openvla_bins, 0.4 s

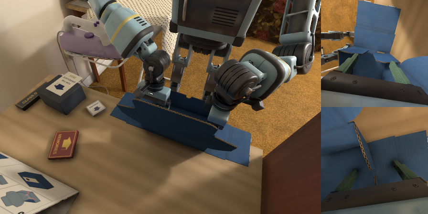R -37 22 685, -13 76 63, -92 -33 21, 103. L 169 58 574, -1 58 81, -41 74 -53, 90. Base. Camera 565, 4 -63 -78

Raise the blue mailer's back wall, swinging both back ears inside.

129 120 118 129 127 128 147 131 126 141 115 123 131 158 128 128 128
